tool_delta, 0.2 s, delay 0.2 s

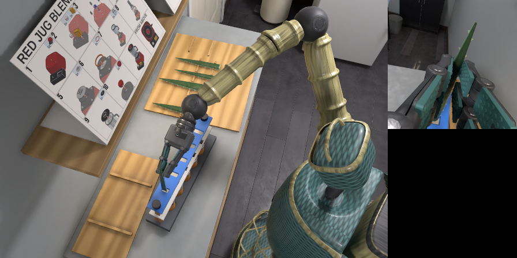R -99 1064 488, -42 34 -84, -90 -1 44, 12. Base. Camera 2223, 0 86 52, 100 0 0

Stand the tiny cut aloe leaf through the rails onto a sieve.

R490501504500500500499 B500500500
